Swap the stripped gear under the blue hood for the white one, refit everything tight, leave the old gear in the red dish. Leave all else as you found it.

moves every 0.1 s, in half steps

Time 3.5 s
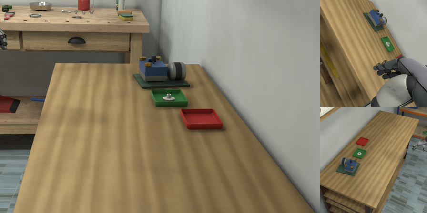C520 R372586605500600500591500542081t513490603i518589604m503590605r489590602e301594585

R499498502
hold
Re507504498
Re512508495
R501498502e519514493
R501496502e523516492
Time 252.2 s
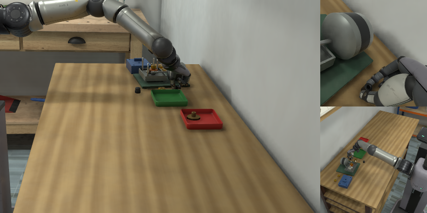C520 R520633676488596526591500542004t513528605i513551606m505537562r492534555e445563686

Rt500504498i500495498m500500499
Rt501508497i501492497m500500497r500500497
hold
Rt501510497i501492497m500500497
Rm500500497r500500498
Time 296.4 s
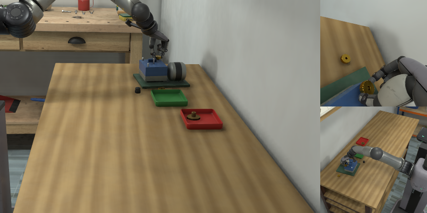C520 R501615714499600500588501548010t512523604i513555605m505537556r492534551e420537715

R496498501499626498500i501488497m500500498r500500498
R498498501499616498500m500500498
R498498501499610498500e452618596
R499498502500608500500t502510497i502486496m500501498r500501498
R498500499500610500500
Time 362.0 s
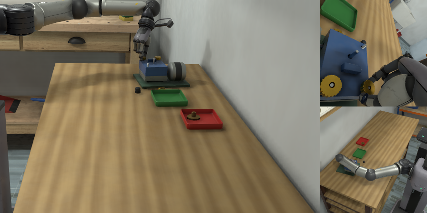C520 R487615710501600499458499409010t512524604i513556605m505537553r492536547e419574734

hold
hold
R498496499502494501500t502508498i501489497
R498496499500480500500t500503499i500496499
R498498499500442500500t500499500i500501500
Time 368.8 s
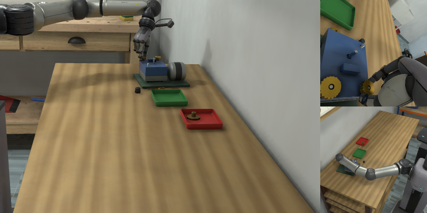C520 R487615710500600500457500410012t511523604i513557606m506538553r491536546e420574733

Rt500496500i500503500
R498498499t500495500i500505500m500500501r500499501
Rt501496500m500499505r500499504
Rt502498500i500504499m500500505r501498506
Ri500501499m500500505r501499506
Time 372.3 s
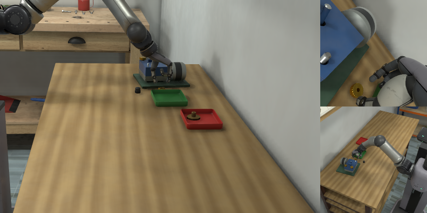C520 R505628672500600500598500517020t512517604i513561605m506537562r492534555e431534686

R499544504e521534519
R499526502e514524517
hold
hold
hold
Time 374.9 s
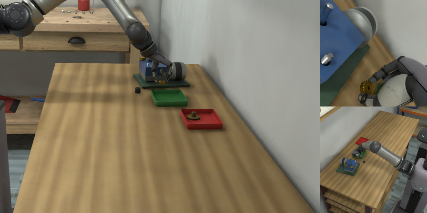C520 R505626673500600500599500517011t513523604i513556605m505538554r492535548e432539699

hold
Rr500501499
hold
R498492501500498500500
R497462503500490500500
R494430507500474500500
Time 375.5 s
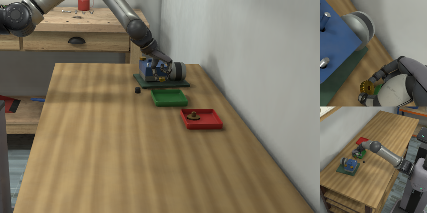C520 R505623673500600500598500521011t513523604i513556605m505538554r492536547e431539699

R487414515500442500500e486480498
R479418523500412500500e497492489
R473438527500390500500e517514486
R472460529500380500500e529528480
R472478531500376500500e537542480
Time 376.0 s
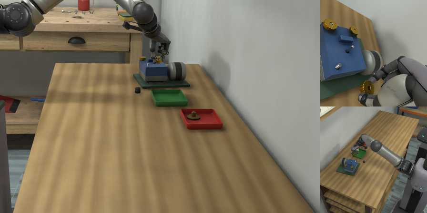C520 R501608678500600499561500579011t513523604i513556605m505538554r492536547e431538698

R472490531500376500500e540544472
R470496531499376502500e536542469
R470500531501376502500e534544471
R470500531501376502500
R472502531502380501500
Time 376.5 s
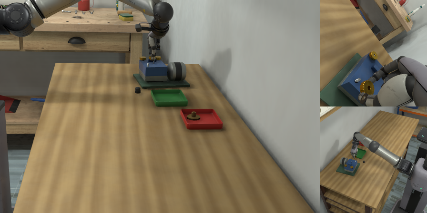C520 R495608685500600499471501596011t513523604i513556605m505538554r492536547e438546692

R475506528502394501500
R479508523500412500500
R485506514500446500500
R491502508500474500500
hold
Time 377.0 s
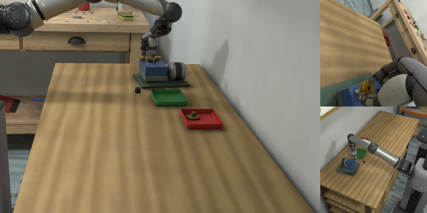C520 R492609689500600500429500570011t513523604i513556605m505538554r492536547e441551692

hold
hold
R498506499
R498512499
R498516499
R498516501
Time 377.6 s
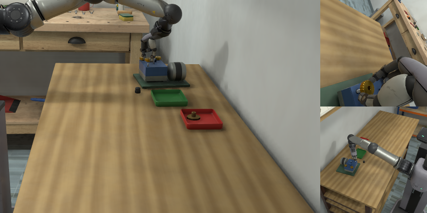C520 R492611689500600500429500570011t513523604i513556605m505538554r492536547e441552691

R498516501
R498516501
hold
R498504499
hold
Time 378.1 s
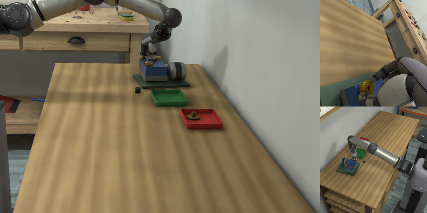C520 R492614689500600500429500570011t513523604i513556605m505538554r492536547e442553691

hold
R498500501500512500500t500508498i501492498
R498500501500528500500t500511497i501489497
R498498501500566500500m500500499
R498498501500600500500t501512497
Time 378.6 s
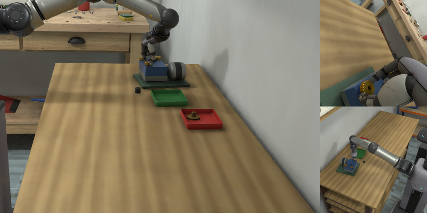C520 R492614689500600500448500585011t512523604i513555605m505538553r492536547e441551692

R498498501500624500500i502489497
R498498501500632500500e455442539
R498498501500632500500t502512497
R498498501498632499500
R498498501498632499500e438464567
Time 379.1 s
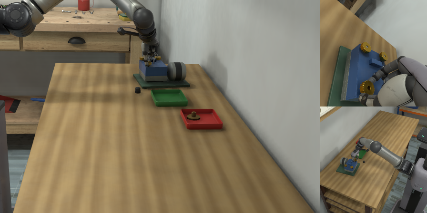C520 R492614689500600500543500590011t512523604i513555605m505538553r492536547e431538700

R498498499500632500500
R498498499501632498500
R498498499501632498500e430502586
R496498499498626499500
R498498499498618499500
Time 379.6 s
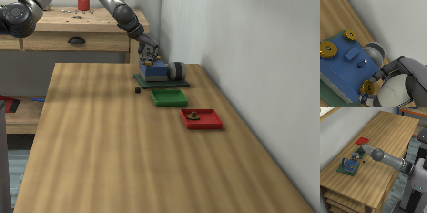C520 R492614689499600500599501513011t512524604i513555605m505538553r492536547e416536718

R498498499498610499500e453550580
R498498499501602498500
R498498499501598498500
R498498501501600498500e483636576
R498498499500606500500
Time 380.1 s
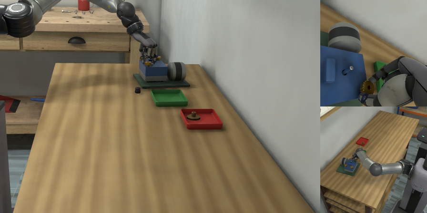C520 R492614689500600500580500441011t512524604i513556605m505538553r492536547e408552735

R498500499500616500500
R498498499500624500500
R498498499499632498500e561580477
R498498499499634498500
R498498499499636498500t503511497e587530439
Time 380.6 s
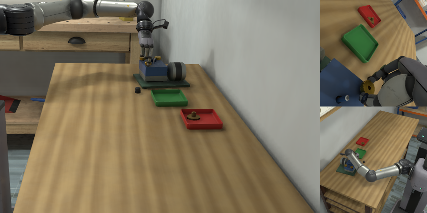C520 R492614689500600500498500400010t512524604i513556605m505538553r492536547e417575736

R498498499500634500500
R496498499500614500500
R496498499502572501500
R496498499
hold
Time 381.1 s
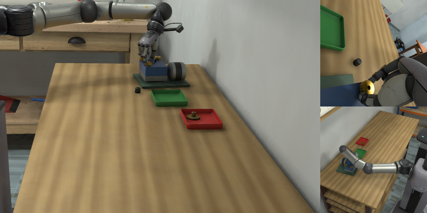C520 R492614689500600499440499420011t513524604i513555605m505538553r492536547e431575723

hold
hold
R498498499500494500500t501506499i500494499
R498498499500482500500t500501500i500499500
R498498499500444500500t500499500i500501500
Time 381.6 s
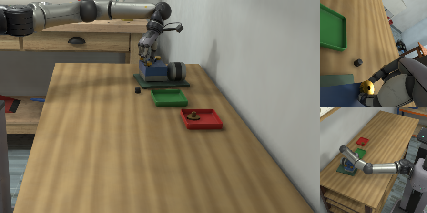C520 R492614689500600500446500416012t513523604i513556605m505538553r492536547e431575723

R498500499502406501500t500498500i500503500
R498498501500376500500t500497500
R496498501500366500500e411478565
R496496501499364498500t500498500m500500501r500500501
R496496499499366498500m500499504r500499503
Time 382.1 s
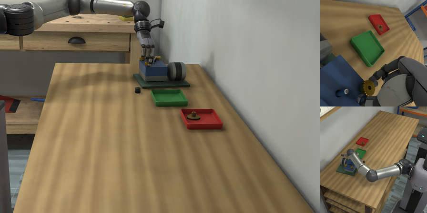C520 R492615689499600501534501406017t513519604i513559605m505538553r492536548e414571737

R498498499499372498500t500499500e452390500
R497496497499380498500i500501500m500499504r500499503
R497498495497390497500
R497498497497398497500t500499500m500500502r500499503e517334382
R497498495498404499500m500499503r500499503
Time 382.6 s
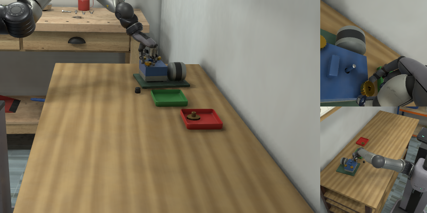C520 R492614689500600501594500466017t513519604i513560605m505537558r492534552e409540727

R497498497498404499500r500500503e537378329
R497500497498402499500m500500503r500500502e539428363
R498500499498398499500e539482426
R499500502498388499500r500500501e549528481
R501498504500376500500m500501501e561546493
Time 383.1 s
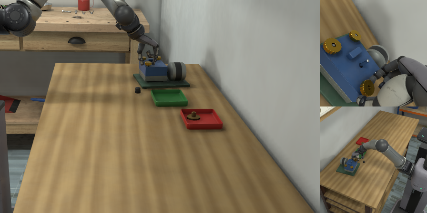C520 R492615689500600500591501541018t513518604i513560605m505536561r492534555e417526704

R499498502500368500500e572556484
R496498499500364500500e572556468
R495498496500364500500e572564468
R496498499500364500500
R496498499502364501500e563568458
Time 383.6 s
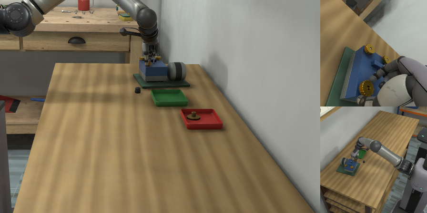C520 R492614689500600499511501599018t513518604i513560605m505537562r492534555e432539698

R496500501502366501500
R496500499499366502500
R498498501500374500500
R498498499500412500500
R498498501500456500500
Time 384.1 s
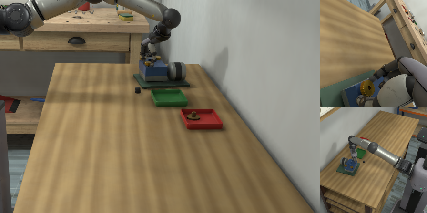C520 R492615688500600500431500572018t513518604i513560605m505537562r492534555e441552690

hold
R498498501500498500500
hold
hold
R498498499500502500500t500504500i500496500
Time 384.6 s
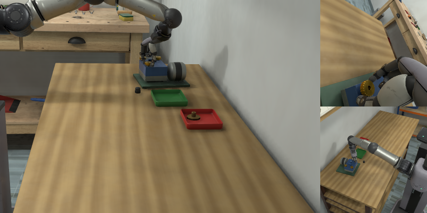C520 R492615688500600500429500570018t513518604i513560605m505537562r492534555e442553690

R498498501500504500500t500505500i500495500
R498498501500508500500i500495500
R498498501500516500500t500504500i500497500
R498498501500534500500t500502499i500497499
R498498501500558500500t500507498i501492498m500500499r500500499e484474512
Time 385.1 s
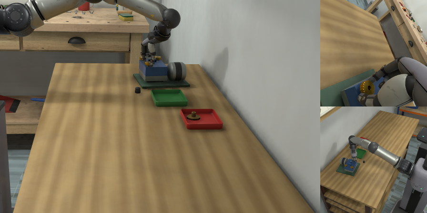C520 R492615689500600500439500579012t513522604i513557605m505537562r492534555e441551690

R498498501501590498500t501511497i501488496m500500497r500500497
R498498499500618500500t502512497i502488497
R498496499500634500500t502512497m500500497e452440540
R498496499500640500500m500500497r500500498
R498498499498640499500t503512497i501489497r500500498
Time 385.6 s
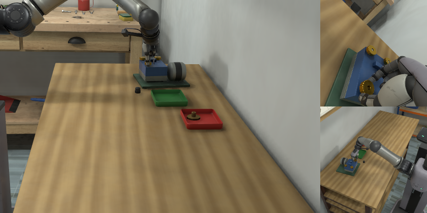C520 R492615689500600500526500597010t512523604i514555605m505537557r492534552e433540697

R496498501500640500500m500500497r500500498e433460570
R496498501500640500500
R498498501500640500500m500500498r500500498
R496498501498636499500m500500498
R496498501498630499500e435522591
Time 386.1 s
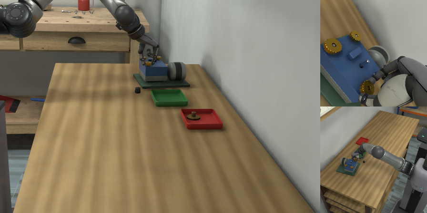C520 R492615689499600500597501525010t512523604i513555605m505537554r492534549e418534714

R498498501498620499500t503512497m500501498r500501498
R498498501501608498500e457566587
R499498502499600498500
R499498502498598499500
R499498502500602500500t503511497r500501499
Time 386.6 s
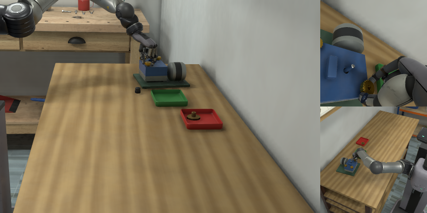C520 R492615689500600500585500447011t512524604i513556605m505538553r492535547e409549733

R499498502500608500500e508638544
R500498500500622500500
R498498499500632500500
R498498499500640500500e574572464
R498498499500642500500
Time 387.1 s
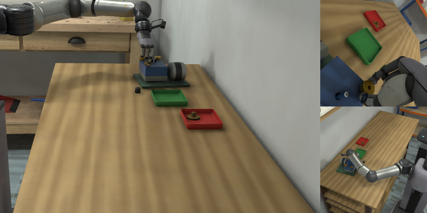C520 R492615689501600501507501400011t512524604i513556605m505538553r492536546e415573737

R500498500500644500500
R498498499499630502500
R498498499499586502500
hold
hold
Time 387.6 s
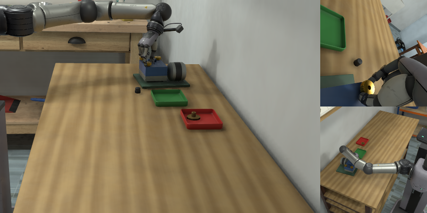C520 R492615689500600499441499419011t512524604i513556605m505538553r492536546e431575723

hold
R498498499
Rt502507498i500492498
R498498499502494501500t500502500i500498500
R498498499502476501500t500499500i500501500
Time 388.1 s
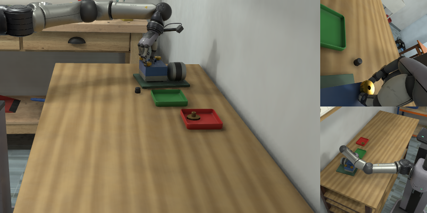C520 R492615689500600500442500418012t512523604i513556606m505538552r492536546e431575723

R498498499500436500500t500498500i501502500
R498498501500398500500t501497500i501503500
R496498501500374500500t500497500i500503500
R496498501500366500500m500500502r500499501e410474563
R496496499498364499500m500499505r500499504
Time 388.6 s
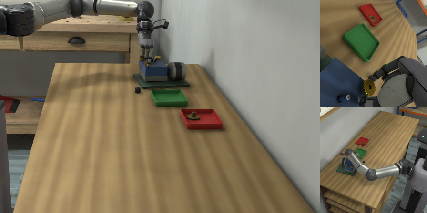C520 R492615689499600502519502402018t513519604i513560606m505538554r492535547e417572735

R499496498497366497500t500499500m500500505
R497496497497376497500m500500505r500499505e458386494
R497496497499386498500t500499500m500500505r500499505
R497498497499394498500m500500502e504342418
R497498497498400499500m500500502r500500503
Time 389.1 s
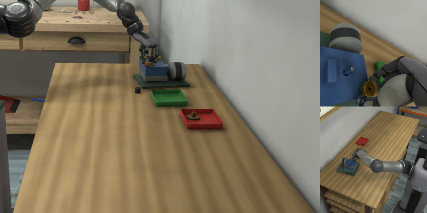C520 R492615689500600501589501454018t513518604i513561606m505537560r492534554e409546732

R497500495498406499500
R497498497498406499500
R497500497498402499500m500500501e539430355
R498500499498396499500e540486424
R499498502499384498500e550530488
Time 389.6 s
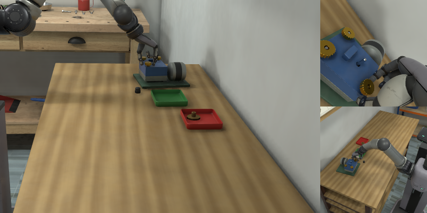C520 R492615688499600500597501526018t513518604i513561606m505537562r492534555e415524702

R501498504501374498500e562554508
R499498502501368498500e571560494
R496498499500366500500e573564478
R495498496500364500500e571564467
R494498498499364502500e568572468
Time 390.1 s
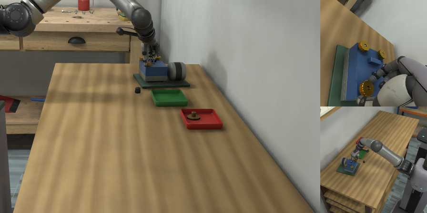C520 R492615689501600500530500595018t513518604i513561606m505537562r492534555e429536699

R496500499499364502500
R498500501499366502500e555572464
R498498499500366500500
R496498499500376500500
R496498499500416500500
